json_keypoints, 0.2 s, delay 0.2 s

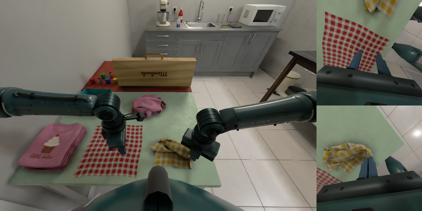R 323 -137 882, 0 1 -100, -56 -83 -1, 2. L 353 135 912, 0 0 -100, -99 -16 0, 40. Base. Head 0 43. Camera 112 0 1349, 73 0 -68, 0 -100 0
{"right": {"points": [323.0, -138.2, 1001.7, 329.1, -128.5, 881.8, 317.0, -146.2, 881.7]}, "left": {"points": [352.7, 135.7, 1031.9, 323.2, 130.3, 912.0, 382.1, 139.8, 911.9]}, "base": [0.0, 0.0, 0.000], "head": [-0.001, 0.752]}

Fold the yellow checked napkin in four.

{"right": {"points": [324.5, -151.1, 1002.6, 332.9, -144.3, 882.7, 317.0, -156.4, 882.6]}, "left": {"points": [353.0, 135.5, 1031.9, 323.5, 130.2, 911.9, 382.3, 139.8, 911.9]}}
